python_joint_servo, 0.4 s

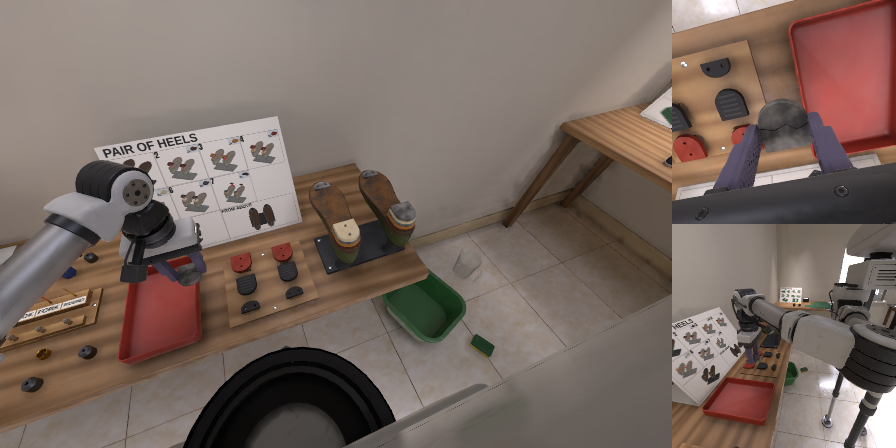R joints -85 92 81 124 83 97 141, 603 160 140, 0 0 -100, 0 100 0, 45. Torso joints 600. Base. Camera 242 -27 608, 60 -23 -76, -35 -94 0
arm.servo_j([-1.492, 1.598, 1.408, 2.159, 1.455, 1.694, 2.466])
arm.gripper.move(0.045)
torso.move(0.600)
base.move(0.000, 0.000, 0.000)

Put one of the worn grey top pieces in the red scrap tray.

arm.servo_j([-1.577, 1.528, 1.525, 2.019, 1.588, 1.634, 2.702])
arm.gripper.move(0.034)
